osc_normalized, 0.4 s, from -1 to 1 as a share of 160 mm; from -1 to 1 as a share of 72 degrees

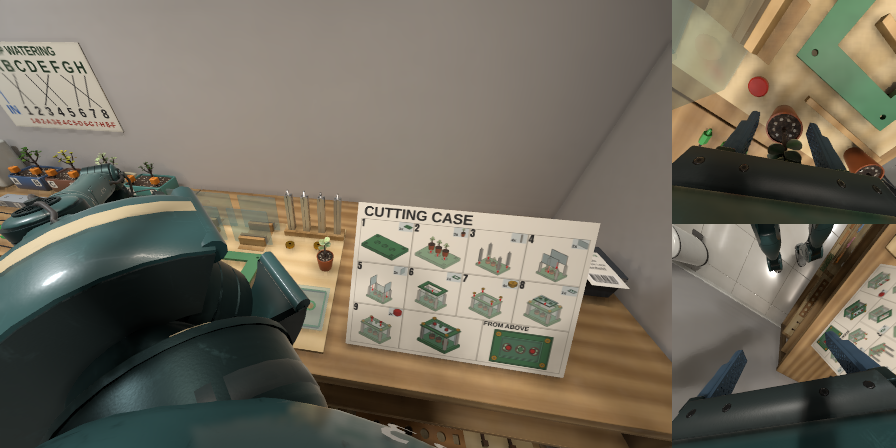R 329 -126 383, 0 0 -100, 0 100 0, 110. L -26 807 49, 1 0 -100, -33 -94 0, 66. Base. Head 53 38. Camera 81 68 539, 47 62 -62, 80 -61 0

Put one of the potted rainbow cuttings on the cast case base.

[0.000, 0.000, 0.000, 0.000, 0.000, 0.000, -1.00, -0.002, 0.005, -0.008, 0.000, 0.000, 0.000, -0.14, 0.000, 0.000, 0.000, 0.000, 0.000]
